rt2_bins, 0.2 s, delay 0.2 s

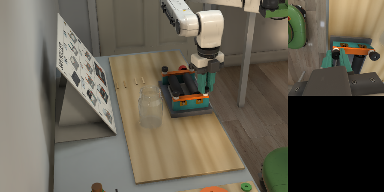R 604 159 97, 0 0 -100, 94 34 0, 21. Base. Camera 884 1283 796, -6 -84 -54, -100 8 -3

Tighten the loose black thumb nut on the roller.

0 128 128 129 128 128 128 159 128 128 128
